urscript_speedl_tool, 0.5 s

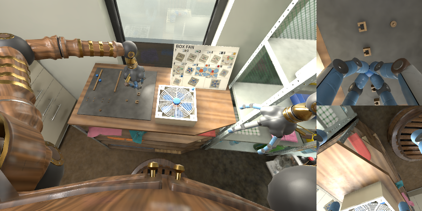R 449 609 222, -14 99 10, -98 -12 -16, 195, tips 0 -110 179, 109 0 179, 0 109 179, -109 0 179. L -147 716 566, 0 100 1, -87 0 -50, 11, tips 0 15 178, 15 0 178, 0 -16 178, -16 0 178. Base. Head 6 60. Camera 821, 0 87 49, 100 0 0

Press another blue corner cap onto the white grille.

speedl(in_tool([0.000, -0.001, 0.000, 0.00, 0.00, 0.00]), a=5) # right
rq_move(0) # right
set_thumb([0.000, 0.000, 0.000]) # right
set_index([0.000, 0.000, 0.000]) # right
set_middle([0.000, 0.000, 0.000]) # right
set_ring([0.000, 0.000, 0.000]) # right
speedl(in_tool([0.252, -0.128, -0.042, 0.00, 0.00, 0.13]), a=5) # left
rq_move(255) # left
set_thumb([0.000, 0.002, 0.000]) # left
set_index([0.003, 0.000, 0.003]) # left
set_middle([-0.002, 0.000, 0.002]) # left
set_ring([0.000, 0.000, 0.000]) # left
set_base([0.000, 0.000, 0.000])
set_head([0.00, 0.00])
